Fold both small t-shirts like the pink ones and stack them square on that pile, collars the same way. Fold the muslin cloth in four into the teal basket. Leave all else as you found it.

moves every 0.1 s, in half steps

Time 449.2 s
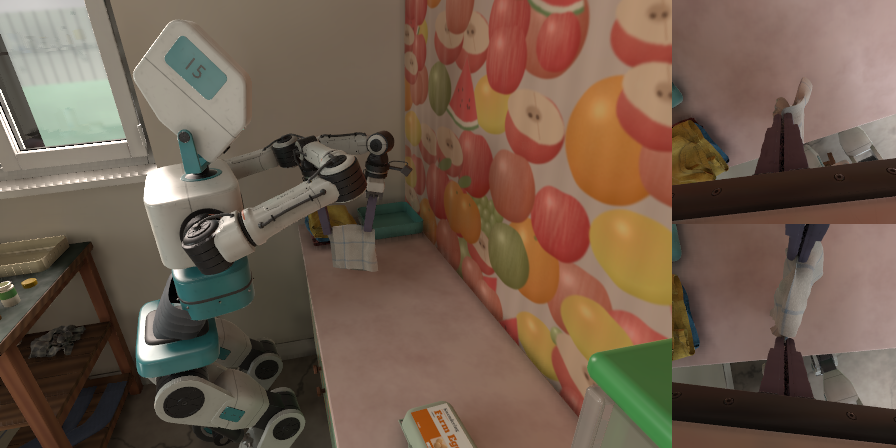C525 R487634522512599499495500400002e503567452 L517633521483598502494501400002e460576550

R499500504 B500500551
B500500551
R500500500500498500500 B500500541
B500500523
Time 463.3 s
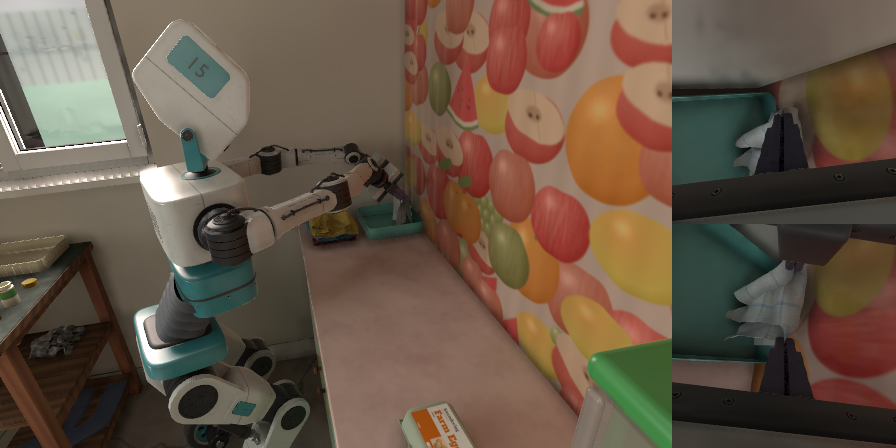C525 R559641596555566551571431512002e495592491 L553641628562569537570430513002e438592585

R479512495497500514500 L479512495497500514500
R476512495498500516500 L477512497498500513500
R476512495498500516500 L477512497498500513500
R479514495497500514500 L477514497498500513500
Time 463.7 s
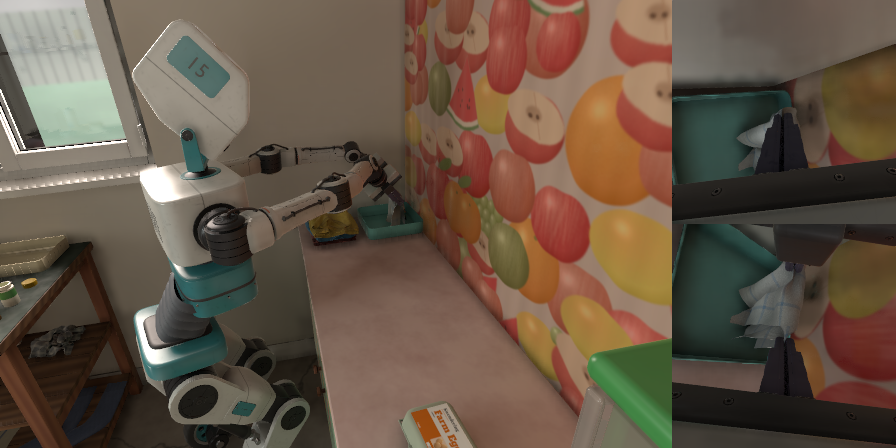C525 R554644595548572550578439513002e495592491 L548644627555575536577437514002e438591585

R477516497497500511500 L477514497498500513500
R476518495497500511500 L477516497498500513500
R479516495498500513500 L477516497498500513500
R479516495498500513500 L477518497498498513500
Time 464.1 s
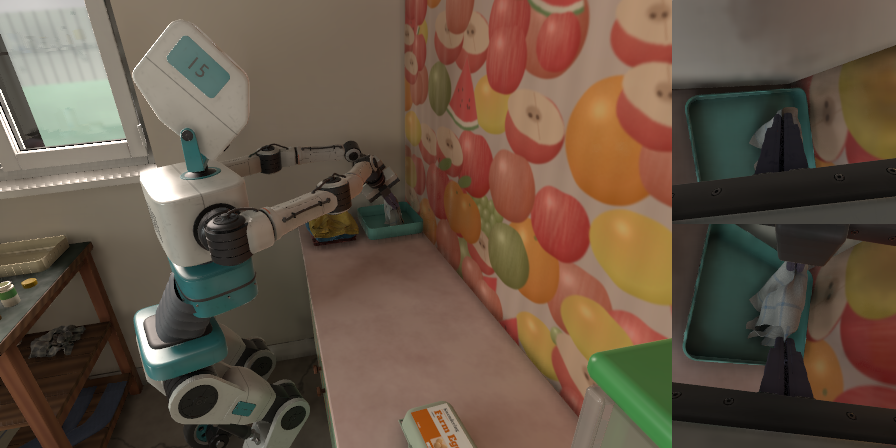C525 R549648595541577549584447515002e495593491 L543648626548581535582445514002e438591585

R480516497497500511500 L480516497497498511500
R487510498498500507500 L487510498498500507500
hold
hold
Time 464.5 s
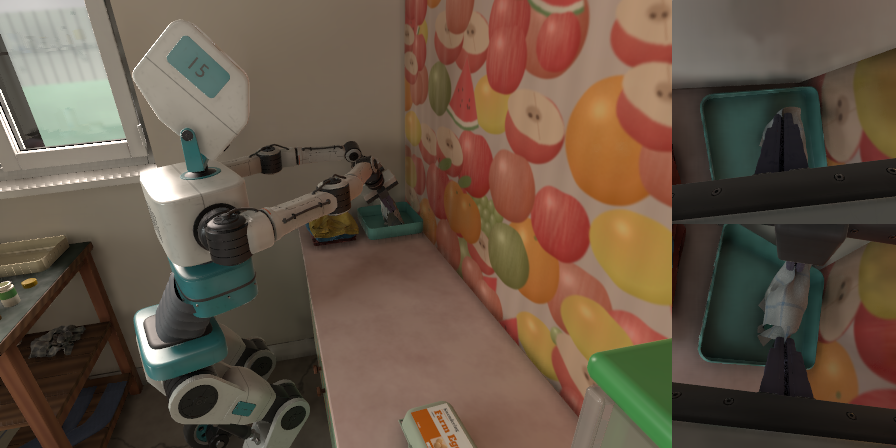C525 R546650594536580548586452515002e495593491 L540650625543584534585450515002e438591584

hold
R500498500
hold
hold
R501498499
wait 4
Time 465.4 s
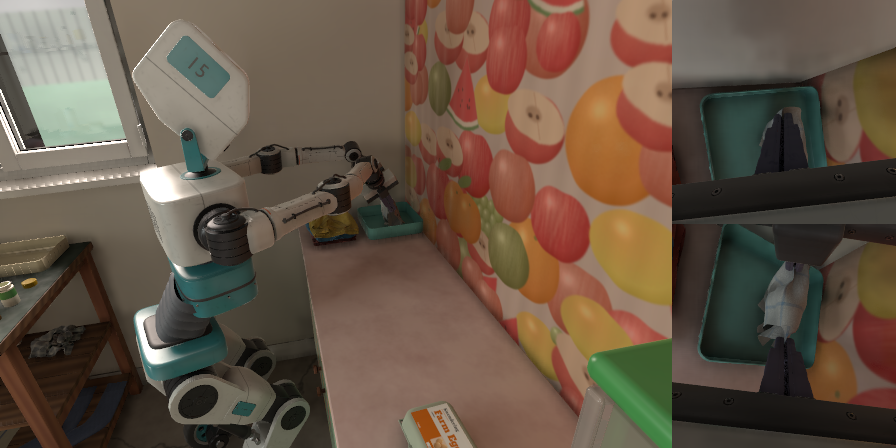C525 R546649594536580548586452515002e495593491 L540650625543584534585450515002e438591584

R494492500 L494490500
R490482498 L490482498e490478515
R489476497500500497500 L487478498
R489478497 L489478497
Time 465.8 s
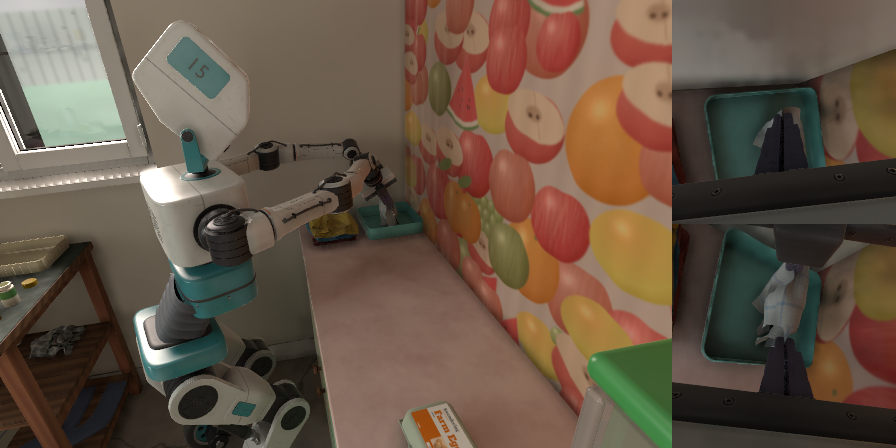C525 R544646594537580548586451515002e497591490 L539646625544583534585449515002e436588587

R489480497 L487478498500500503500
R486480497 L486478497
R482484495499500504500 L483484497498500507500
R477488497498500510500 L476488498497500511500
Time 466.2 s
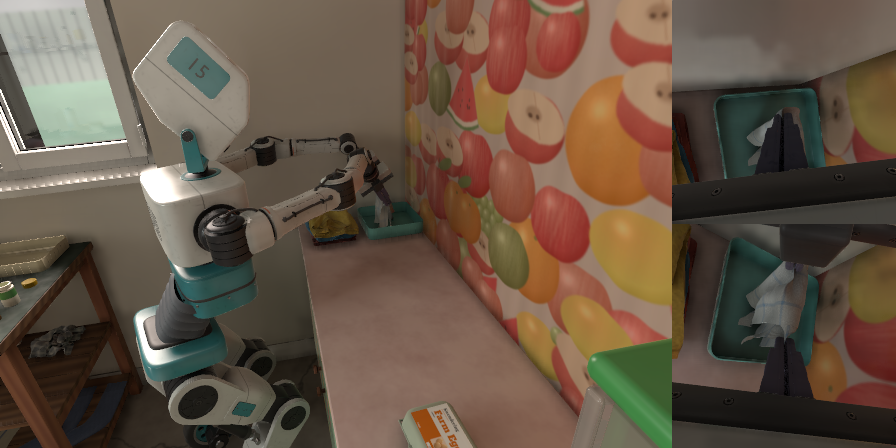C525 R541642593537580547586452515002e498588488 L535642625541585534586452515002e434584589

R475490497498500513500 L476490495498500513500
R473488495497500514500 L475490497498500513500
R473488495497500514500 L473490495497500514500
R473490495497500514500 L473490495497500514500
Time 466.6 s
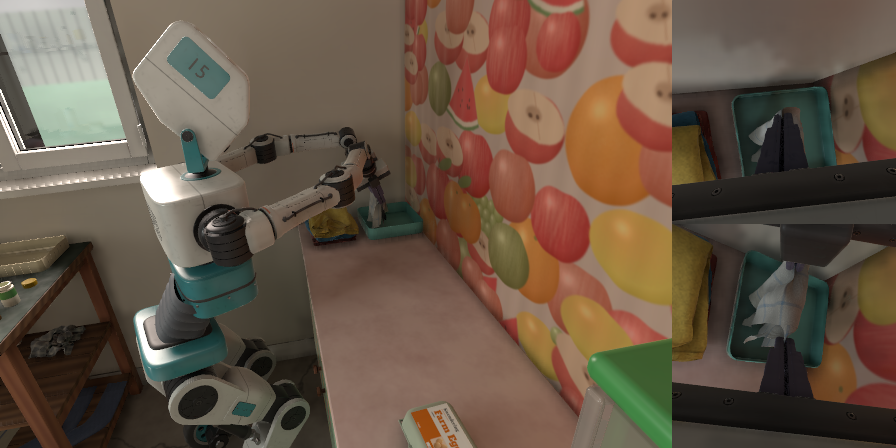C525 R535640592528584546591461516002e498587488 L530640623533589532591461516002e434582589

R473496495498500513500 L476494495498500513500
R476500495498500510500 L476500495500500511500
R479502495498500510500 L475504497498500510500
R477502497500500508500 L475504497498500510500
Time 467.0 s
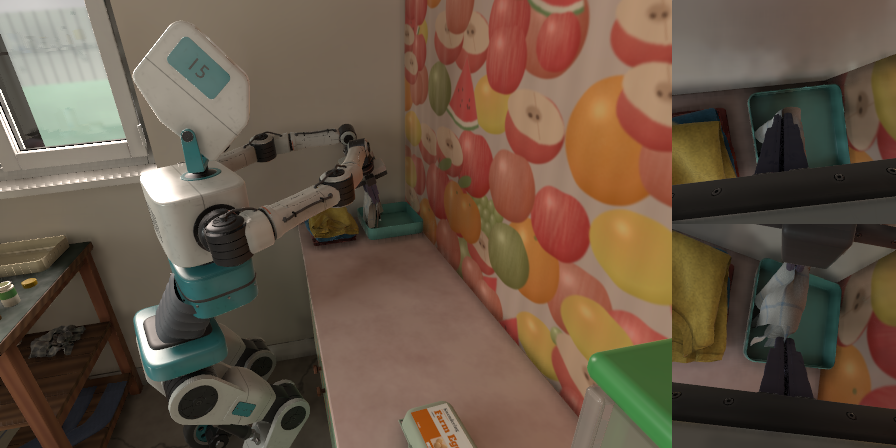C525 R530639591521587545594469516002e498586488 L524639622525592531594469516002e433581589

R476504495498500507500 L475502497498500510500
R476502495497500508500 L476502495498500510500
R476502495498500510500 L477504497498500510500
R477502497500500508500 L477504497498498507500
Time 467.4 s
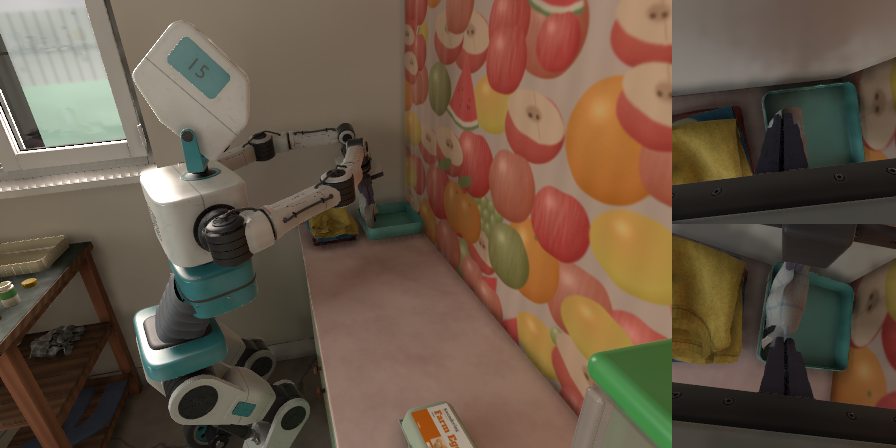C525 R524640590515588544595475516002e499586487 L519640622519594529596476516002e432580590

R486502497500500506500 L487500498499498504500
L494500500
hold
R501500499
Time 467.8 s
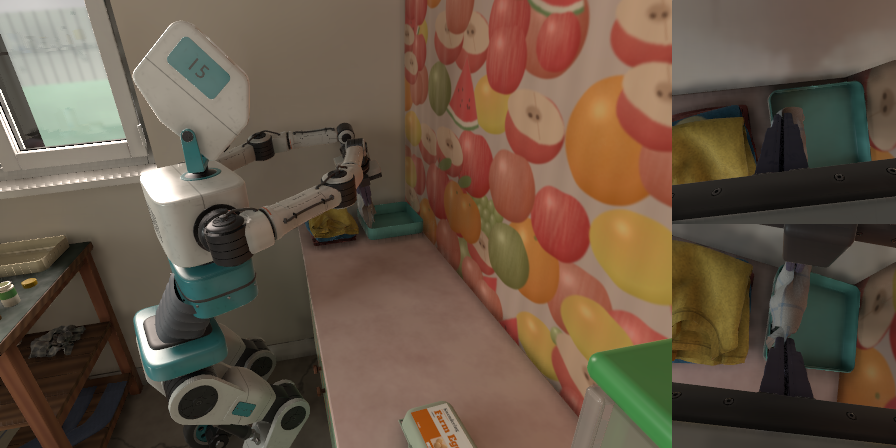C525 R523640590513589544596478516002e499587487 L517640621517594529596478517002e432580590

hold
hold
hold
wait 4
R493502498499500496500 L494502500501500496500
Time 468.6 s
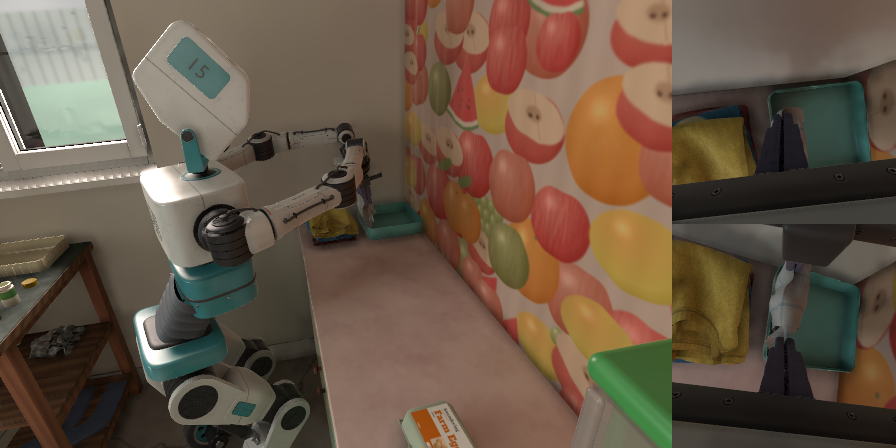C525 R523640590514589544596477516002e499587487 L517640621517594529596477517002e432580590

R486506497500500492500 L486506500503500492500
R483506497502500490500e512490486 L482506498503502492500
R483506497502498493500 L483506497502502493500
R483506497502498493500 L483508497500500492500
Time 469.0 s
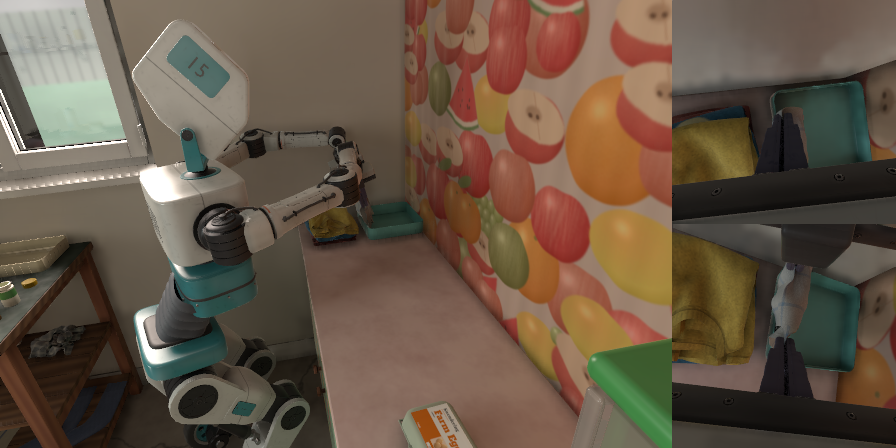C525 R519641589519587545594471517002e501585484 L514641621524592531594471516002e423579598

R483510497500500492500 L483510497500500492500
R487512498502500493500 L486512497502500493500
R493514498501500496500 L493514498501500496500
R496516499500500497500 L496516499500500497500e487500507
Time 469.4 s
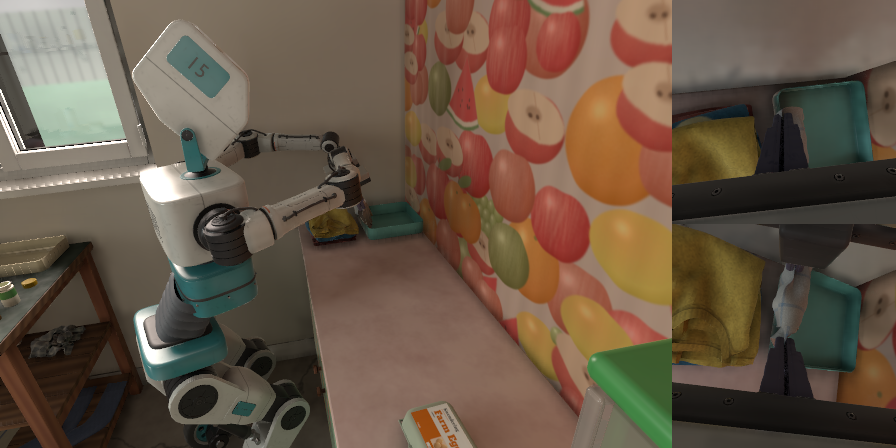C525 R517644589524586545593466516002e502585483 L511644620528591532593466515002e417580603

R496516499499500496500 L494516500499500496500
R494516500500500494500 L496516499500500494500
R494516500501500496500 L497518500501500496500
R501516499 L501516501
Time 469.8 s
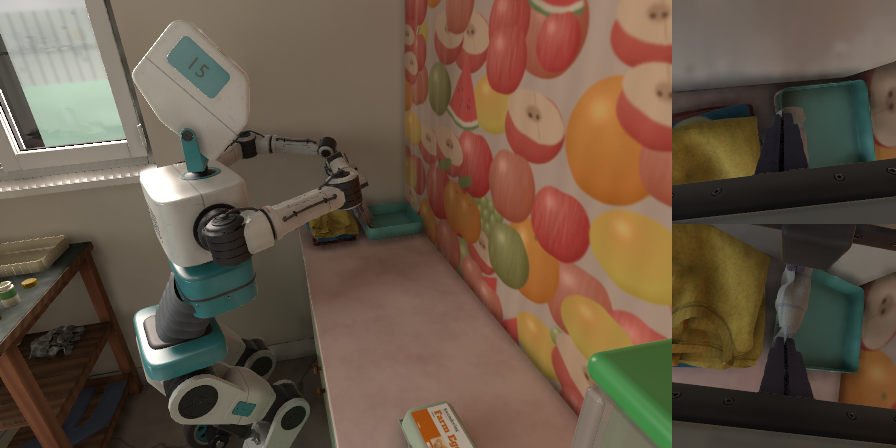C525 R515648589526585546591463516002e502587483 L510648620531589532591463515002e415581605

R506514500 L504514501
R507514502 L506514500
R506514500 L506514500
R506514500 L506514503
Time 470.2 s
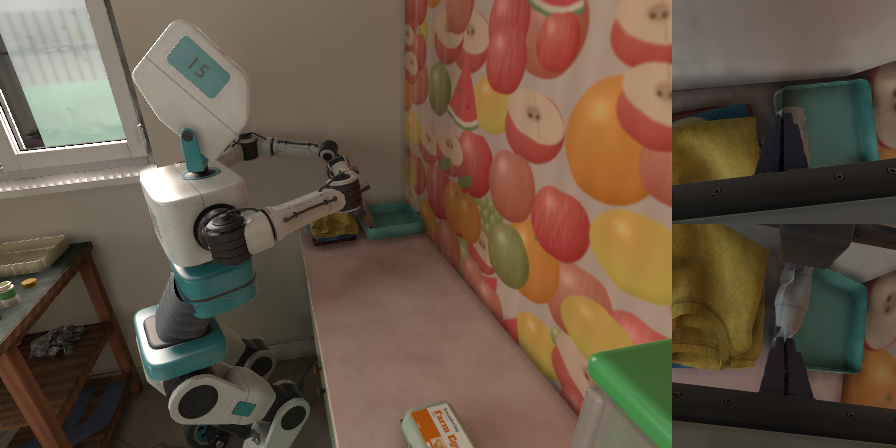C525 R517651589526585545591463516002e502588483 L512651620531590532592463515002e416583604

R506512500 L506512503
hold
hold
L500500500
R501500501
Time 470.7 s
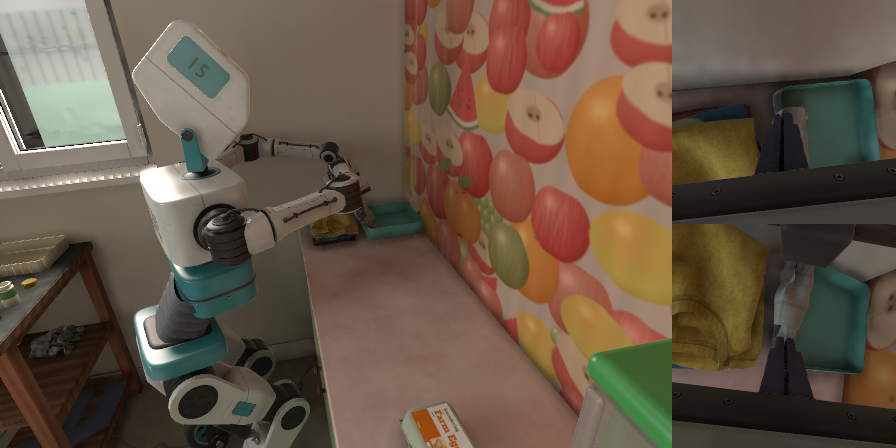C525 R517652589526585545591463516002e502589483 L512652620531589532591463515002e416583604

hold
R500500500
hold
R504504499 L506506500
R508510500 L508510500
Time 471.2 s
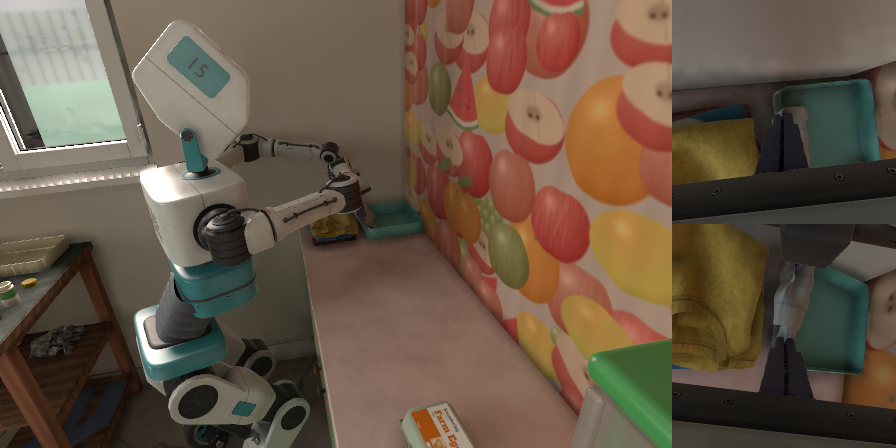C525 R518653589526585546591463516002e502590483 L513653620531590532592463515002e417584604

R510512502 L510512502499498501500
R508512503501500501500 L510512502
R510512502 L510512502
R511510500500500503500 L510510502501500501500
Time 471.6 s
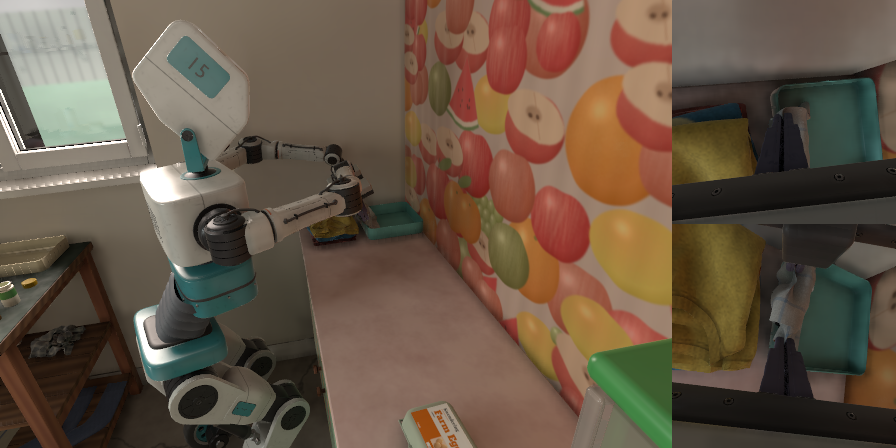C525 R520655589526585546592463516002e502591484 L515655621530590531592464516002e420586602

R511508500 L511508503500500503500
R511508503500500503500 L513510502499500504500
R511510503499500504500 L514510503499500504500
R513510502500500506500 L514508503501500504500
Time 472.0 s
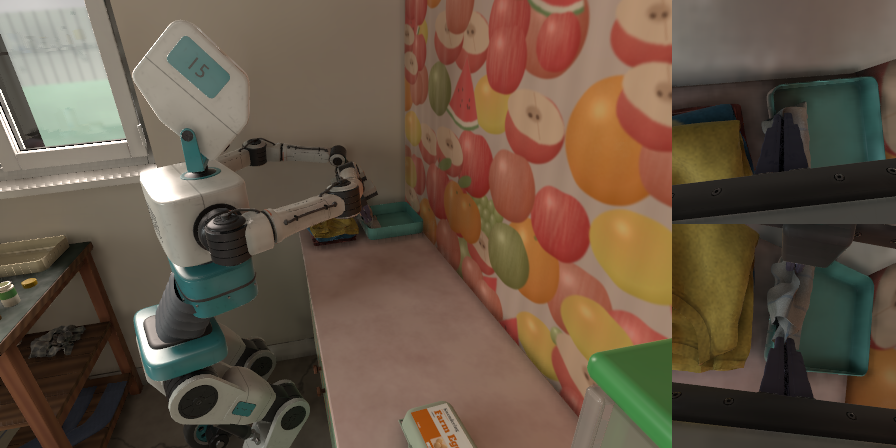C525 R523657590524586545593466516002e501593485 L517658621528591531593466516002e424587599

R513508502500500506500 L514506503501500504500
R514506503 L513508502500500503500
R510508502499500504500 L510510502499500504500
R508510500 L507510502499500504500
